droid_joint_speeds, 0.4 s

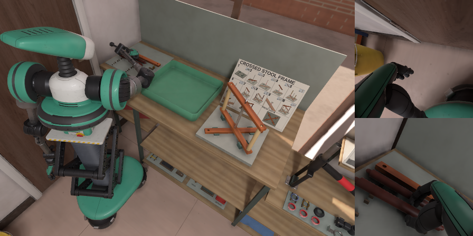R joints 71 19 -64 70 16 -78 79, 700 -122 878, 21 0 -98, 84 -51 18, 25, tips 15 27 124, 23 67 126, 6 66 125, -10 40 66, -21 39 60. L joints -9 10 4 25 12 -20 98, -5 334 321, 5 -47 -88, 40 -80 45, 96, tips 15 12 123, 21 -106 124, 4 -106 125, -13 -107 122, -28 -104 102. Torso joints 231. Base. Camera -694 -503 1829, 66 0 -75, 6 -100 6

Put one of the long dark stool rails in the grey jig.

[0.00, 0.00, 0.00, 0.00, 0.00, 0.00, 0.00, 0.90, 0.002, 0.038, -0.010, -0.001, -0.021, -0.005, -0.001, -0.019, -0.007, 0.000, -0.001, -0.003, -0.001, 0.000, -0.003, 0.00, 0.00, 0.00, 0.00, 0.00, 0.00, 0.00, 0.00, 0.000, 0.000, 0.000, 0.000, 0.000, 0.000, 0.000, 0.000, 0.000, 0.000, 0.000, 0.000, 0.000, 0.000, 0.000, 0.000, 0.000, 0.000, 0.000]
